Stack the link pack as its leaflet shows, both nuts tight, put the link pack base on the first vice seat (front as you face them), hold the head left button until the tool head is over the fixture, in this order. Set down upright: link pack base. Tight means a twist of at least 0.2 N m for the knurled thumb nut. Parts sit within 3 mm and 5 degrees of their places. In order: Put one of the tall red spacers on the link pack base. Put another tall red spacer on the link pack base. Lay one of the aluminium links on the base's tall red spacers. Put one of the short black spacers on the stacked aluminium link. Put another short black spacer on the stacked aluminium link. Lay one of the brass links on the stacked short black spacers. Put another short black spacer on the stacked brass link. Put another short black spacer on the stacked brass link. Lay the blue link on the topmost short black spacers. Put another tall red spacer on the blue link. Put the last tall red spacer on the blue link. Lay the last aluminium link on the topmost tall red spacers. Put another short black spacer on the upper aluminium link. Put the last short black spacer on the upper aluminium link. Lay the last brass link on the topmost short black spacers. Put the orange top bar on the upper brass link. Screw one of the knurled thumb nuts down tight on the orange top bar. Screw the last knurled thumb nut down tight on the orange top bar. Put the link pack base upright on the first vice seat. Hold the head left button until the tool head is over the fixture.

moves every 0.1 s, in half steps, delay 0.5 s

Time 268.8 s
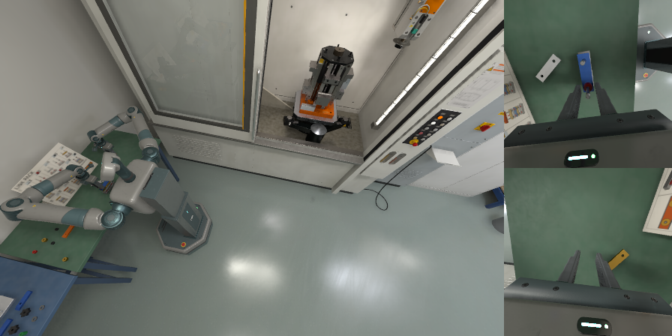C558 R212847486500600500402500519039e280765536 L217845408500600500598500481039e210745330

L492460460e507474454
L478460424e508476418
L466474395e509488394
L449494376e508508377
L436504371e511516374
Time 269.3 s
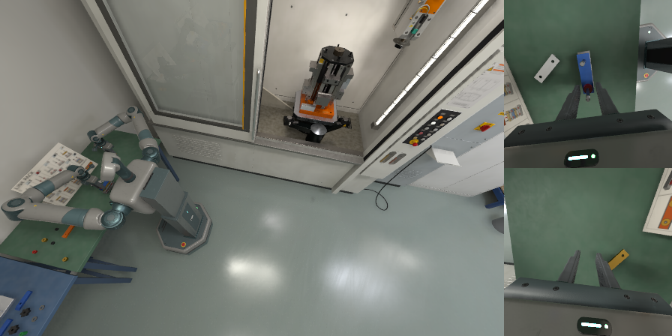C558 R212847486500600500402500519039e280765536 L217846408500600500598500481039e210745329

L428512372e514524378
L423514373e519526385
L421516372e522530390
L419516374e524530397
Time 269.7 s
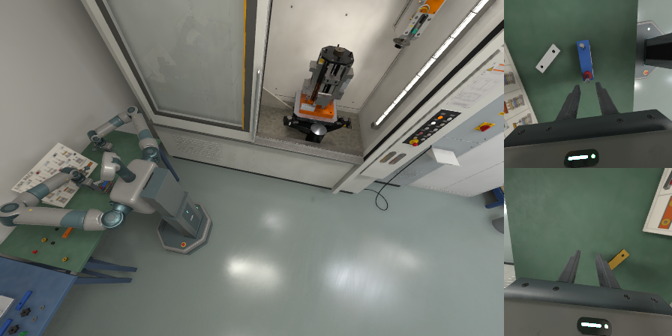C558 R212847486499600500402500519039e280765536 L214841397500600500598500481039e212742314

L417516374e527528405
L417516374
L419516374
L419516374
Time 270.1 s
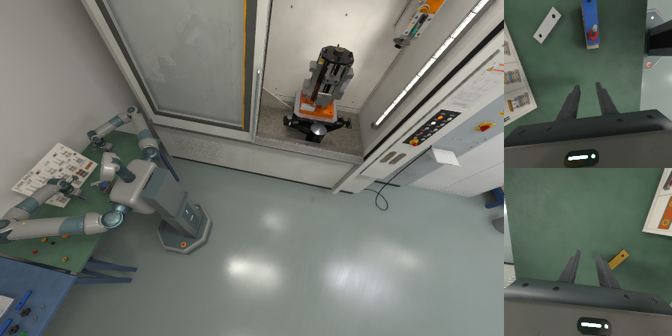C558 R212847486500600500402500519039e280765536 L202842376500600500598500481039e215746295

L419516374
L419516376e523528447
L419516376e521524455
L419514376
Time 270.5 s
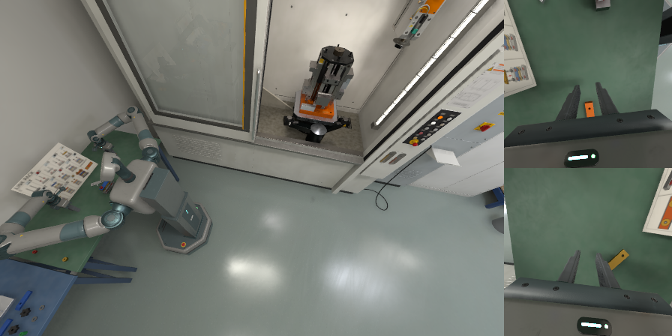C558 R212847486499600500402500519039e280765536 L189845357501600500598500481039e219751280

L419516376
L419516374
L419516374
L419516376
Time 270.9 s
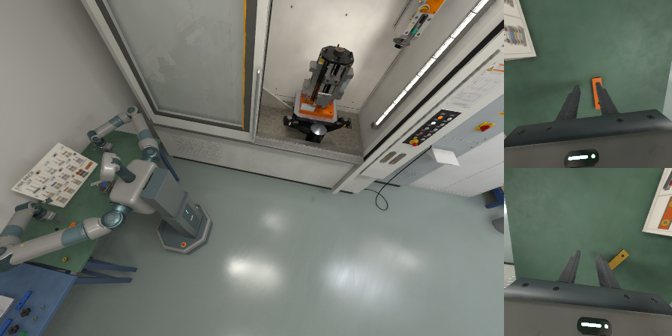C558 R212847486499600500402499519039e280765536 L176848337501600500598499481039e224755270

L422514381e493528503
L425514385e487528512
L436510402e484524517
L448508421
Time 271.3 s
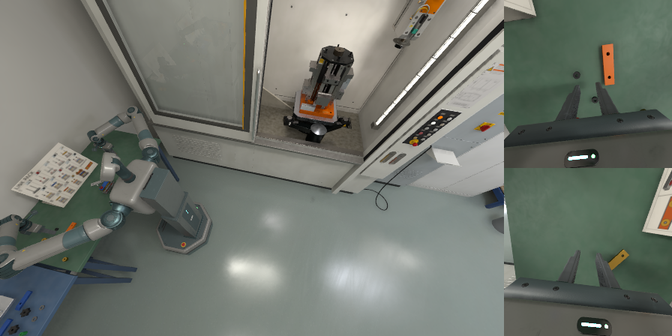C558 R212847486499600500402499519039e280765536 L162851317501600500598499481039e226760264

L467504451
L483502474
hold
hold
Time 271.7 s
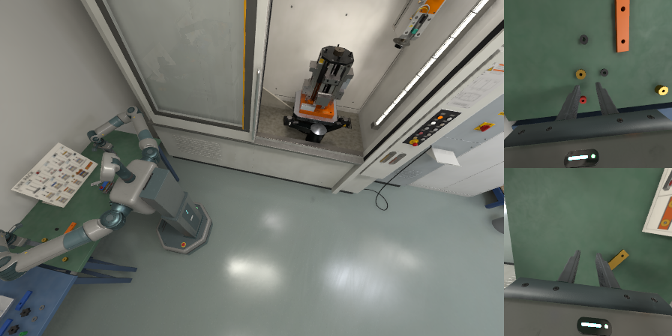C558 R212847486499600500402499519039e280765536 L150853298501600501598499481039e225765264

hold
hold
hold
hold
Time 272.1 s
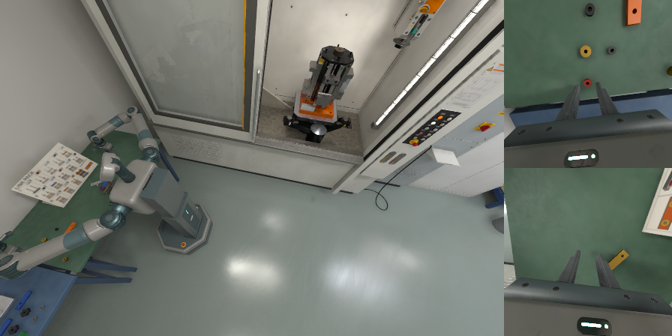C558 R212847486500600500402500519039e280765536 L144855290501600500598499481039e224767266

L503496505
R502498500
hold
hold
L502498500
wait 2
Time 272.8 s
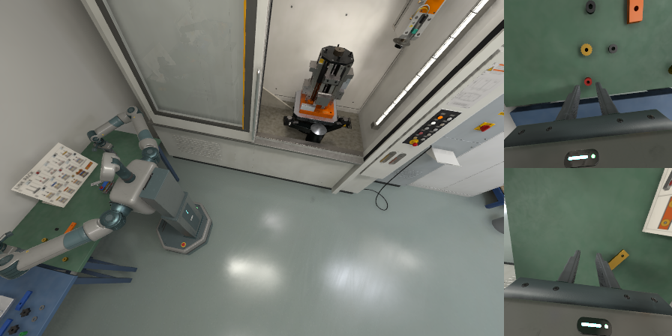C558 R212847486500600500402500519039e280765536 L144855290500600500598500481039e224766266

L505516507
L508534512
L508546512
L507544507
L504530503
hold
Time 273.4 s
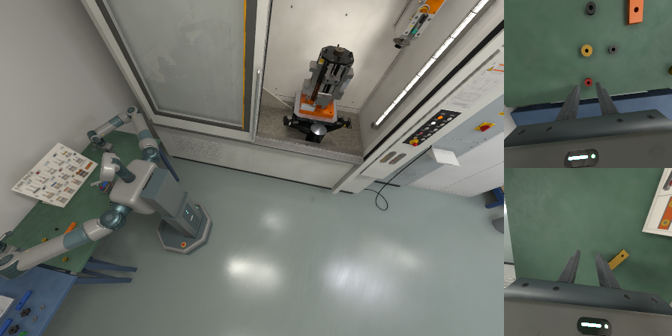C558 R212847486500600500402500519039e280765536 L144855290500600500598500481039e224767266

hold
L502498500500500500474
hold
hold
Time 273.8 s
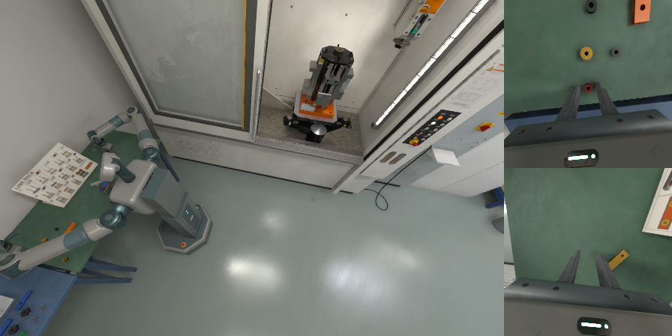C558 R212847486500600500402500519039e280765536 L145862292500600500598500481039e223770267

hold
hold
L504498501500500502490
hold
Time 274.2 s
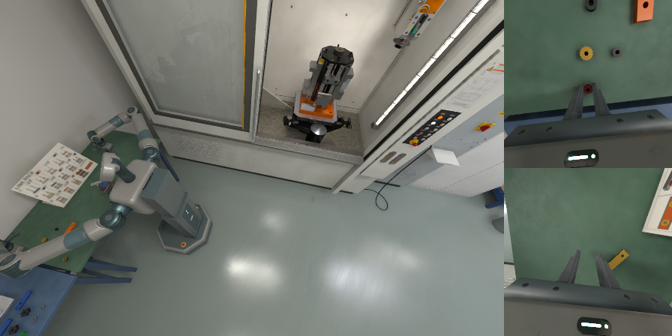C558 R212847486500600500402500519039e280765536 L145863292500600500598500481020e223770267

hold
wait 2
L506470509
L513444525
L528430556
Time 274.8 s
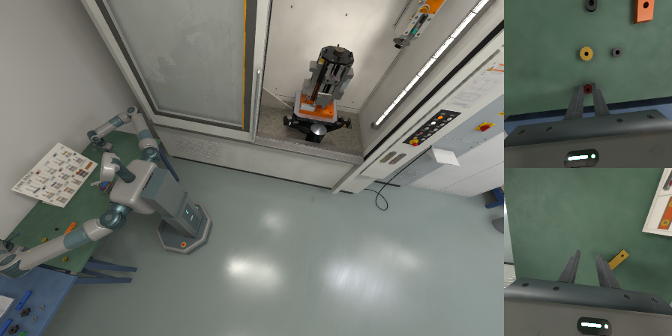C558 R212847486500600500402500519039e280765536 L145863292500600500598500481019e223770266

L546432589e500454508
L557444615e494452519
L562454628500502498500
L565462633
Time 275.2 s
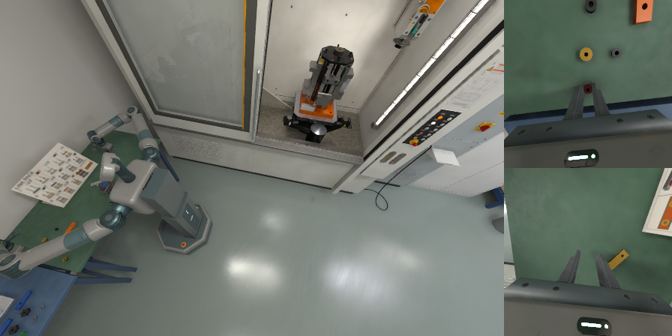C558 R212847486500600500402500519039e280765536 L145860293499600500598501481019e224769266

L567466634
L567468636
L567468636e475470556
L567468636e473468562
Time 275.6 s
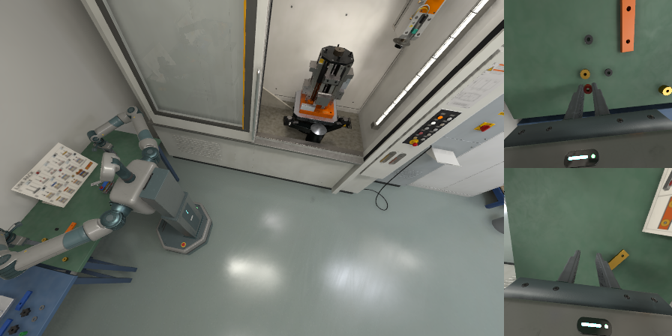C558 R212847486500600500402500519039e280765536 L153850309499600499598501481019e224761267

L569468636e472468570
L567470636e473468574
L567468636
L567470636
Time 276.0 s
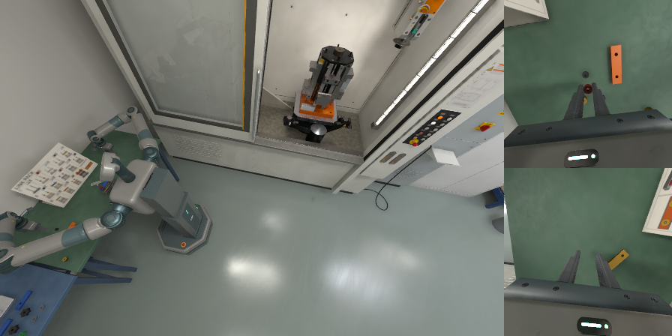C558 R212847486500600500402500519039e280765536 L162846330500600499598500481019e222756273

L567468636
L567468636
L567468636e480472602
L567470634e483472609
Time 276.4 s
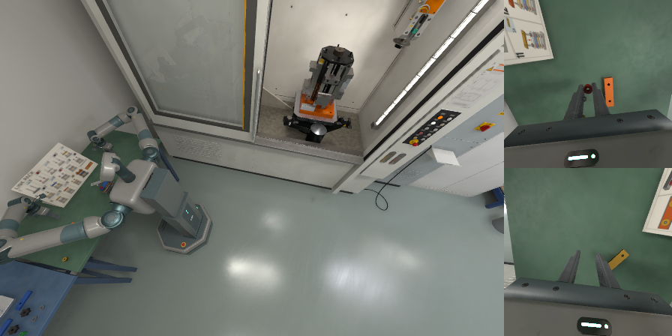C558 R212847486500600500402500519039e280765536 L172841352500600499598500481019e218750283

L567470634e486472611
L567470634e490476614
L567470634e495478617
L566470631
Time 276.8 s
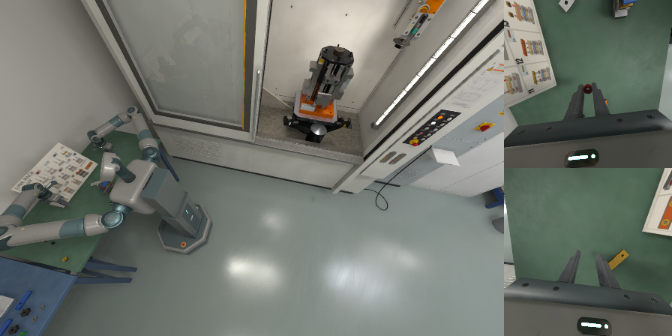C558 R212847486500600500402500519039e280765536 L182836374500600499598500481019e214745298

L563470625
L554474607
L545480584
L528486552
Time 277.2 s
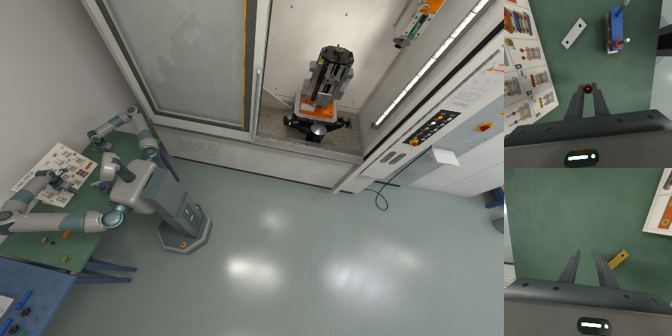C558 R212847486500600500402500519039e280765536 L192832396500600499598500481019e212740316

hold
L506496509
L504498501
hold
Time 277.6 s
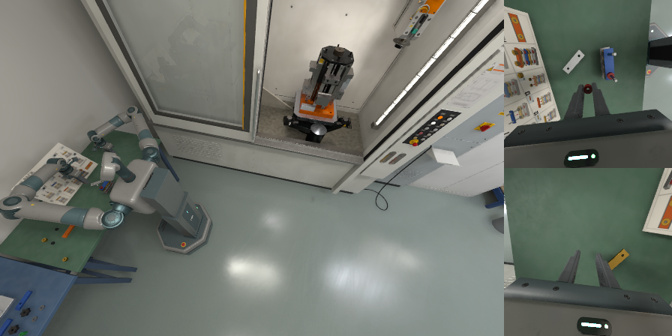C558 R212847486500600500402500519039e280765536 L201828414500600499598500481019e213738333

hold
hold
hold
L501498494
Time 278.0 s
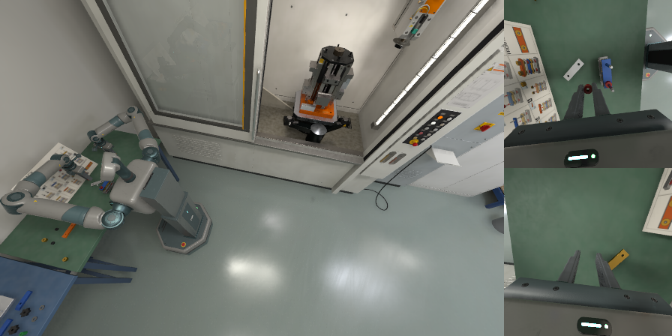C558 R212847486500600500402500519039e280765536 L203827418500600500598500481019e213738336

hold
hold
hold
hold
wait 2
